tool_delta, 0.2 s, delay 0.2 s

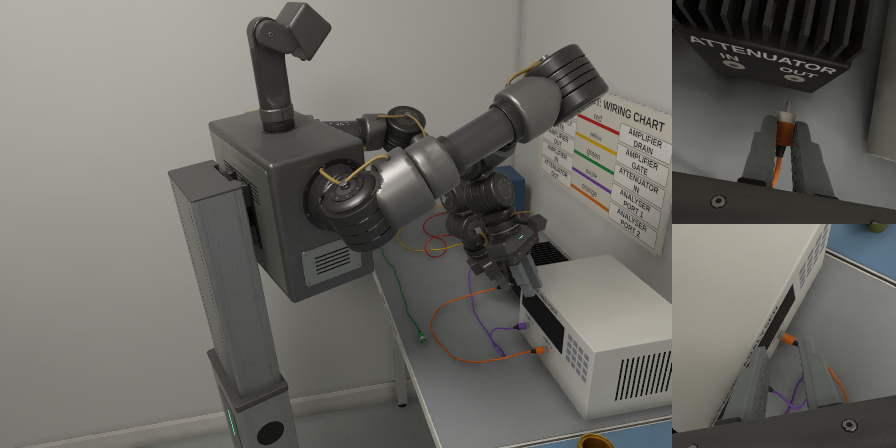R 329 631 894, 35 88 -31, -66 0 -75, 26. L 340 775 1119, 47 88 6, 12 0 -99, 14. Base. Camera 836, -5 45 89, 99 11 0

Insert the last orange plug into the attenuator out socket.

R500500500 L506499507500500499486 B500500500
